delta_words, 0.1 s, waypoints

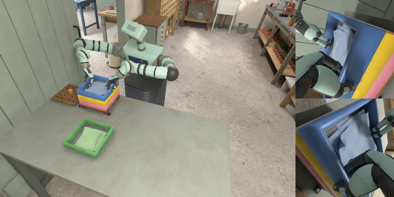R -406 717 1018, -42 85 -32, 86 26 -43, 8, tips 13 29 104, 18 49 105, 3 49 105. L -218 715 958, -13 88 -45, 95 -1 -30, 6, tips 12 -31 105, 17 -49 106, 3 -50 106. Base. Camera 858, 3 63 77, 100 -4 0

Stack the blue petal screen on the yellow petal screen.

R right 0 tipaway 1 cw 1 tipleft 1 open 1t500499500i501501500m500502500 L down 1 tipaway 0 close 2t501503499i501497499m501497499 B500500500
